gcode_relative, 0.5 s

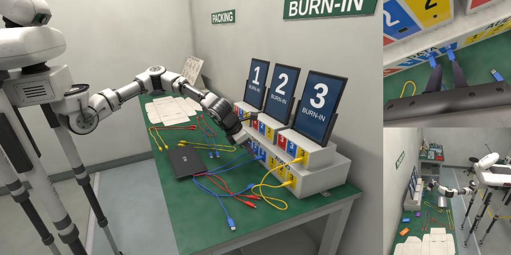R 836 -169 74, 50 -7 -86, -14 -99 0, 24. Base. Camera 457 -784 546, 22 87 -45, 95 -29 -10

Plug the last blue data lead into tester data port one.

G91 G1 X-36.3 Y54.5 Z9.8 A0.1 B0.2 C-44.0 S23.7
